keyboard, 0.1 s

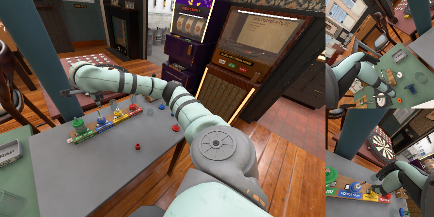R -240 364 413, 0 100 2, -31 -2 95, 24, tips 13 21 105, 17 58 105, 4 58 105. L -482 232 28, 0 100 0, 79 0 -61, 81, tips 13 10 103, 18 -89 104, 3 -90 105. Base. Head -52 37. Camera 516, 7 66 74, 99 -11 0

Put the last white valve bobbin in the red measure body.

R> d14 r13 w11 e2
